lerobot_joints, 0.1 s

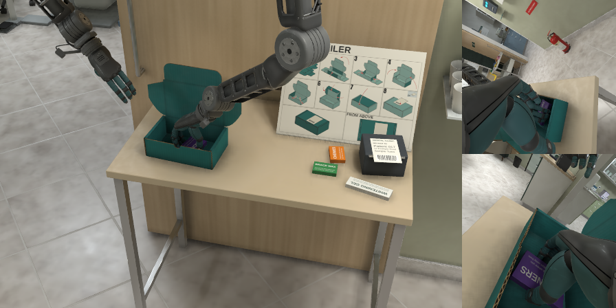R joints -13 19 -68 75 19 -18 -35, 50 29 819, 1 0 -100, 7 100 0, 53, tips 15 13 124, 21 81 125, 4 81 125, -13 80 121. L joints -36 74 -51 116 106 -12 -153, 26 237 983, 33 -22 -92, 54 84 0, 73, tips 15 -3 124, 21 -91 126, 4 -90 125, -13 -92 121. Torso joints 688. Base. Camera -1166 -656 1807, 74 33 -59, 40 -92 -1
{"right_j1.pos": -12.6, "right_j2.pos": 19.0, "right_j3.pos": -68.1, "right_j4.pos": 75.0, "right_j5.pos": 18.8, "right_j6.pos": -18.4, "right_j7.pos": -34.6, "right_grip.pos": 55, "right_thumb_x.pos": 15.1, "right_thumb_y.pos": 12.5, "right_thumb_z.pos": 124.4, "right_index_x.pos": 21.0, "right_index_y.pos": 80.6, "right_index_z.pos": 125.4, "right_middle_x.pos": 4.2, "right_middle_y.pos": 80.6, "right_middle_z.pos": 125.2, "right_ring_x.pos": -12.5, "right_ring_y.pos": 79.8, "right_ring_z.pos": 121.5, "left_j1.pos": -36.1, "left_j2.pos": 74.1, "left_j3.pos": -51.5, "left_j4.pos": 116.3, "left_j5.pos": 106.3, "left_j6.pos": -11.6, "left_j7.pos": -152.5, "left_grip.pos": 76, "left_thumb_x.pos": 15.0, "left_thumb_y.pos": -2.8, "left_thumb_z.pos": 124.3, "left_index_x.pos": 21.4, "left_index_y.pos": -90.9, "left_index_z.pos": 125.7, "left_middle_x.pos": 3.8, "left_middle_y.pos": -90.5, "left_middle_z.pos": 125.3, "left_ring_x.pos": -12.9, "left_ring_y.pos": -91.5, "left_ring_z.pos": 121.4, "t1.pos": 687.9, "forward.pos": 0.0, "left.pos": 0.0, "turn_left.pos": 0.0}

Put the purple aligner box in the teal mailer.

{"right_j1.pos": -12.6, "right_j2.pos": 19.0, "right_j3.pos": -68.1, "right_j4.pos": 74.9, "right_j5.pos": 18.8, "right_j6.pos": -18.2, "right_j7.pos": -34.7, "right_grip.pos": 41, "right_thumb_x.pos": 15.1, "right_thumb_y.pos": 13.5, "right_thumb_z.pos": 124.4, "right_index_x.pos": 21.1, "right_index_y.pos": 80.1, "right_index_z.pos": 125.4, "right_middle_x.pos": 4.2, "right_middle_y.pos": 80.6, "right_middle_z.pos": 125.2, "right_ring_x.pos": -12.6, "right_ring_y.pos": 79.9, "right_ring_z.pos": 121.5, "left_j1.pos": -36.2, "left_j2.pos": 74.1, "left_j3.pos": -51.4, "left_j4.pos": 116.3, "left_j5.pos": 106.4, "left_j6.pos": -11.7, "left_j7.pos": -152.6, "left_grip.pos": 76, "left_thumb_x.pos": 15.1, "left_thumb_y.pos": -2.8, "left_thumb_z.pos": 124.3, "left_index_x.pos": 21.3, "left_index_y.pos": -91.1, "left_index_z.pos": 125.7, "left_middle_x.pos": 3.8, "left_middle_y.pos": -90.7, "left_middle_z.pos": 125.3, "left_ring_x.pos": -12.9, "left_ring_y.pos": -91.7, "left_ring_z.pos": 121.4, "t1.pos": 687.9, "forward.pos": 0.0, "left.pos": 0.1, "turn_left.pos": 0.0}
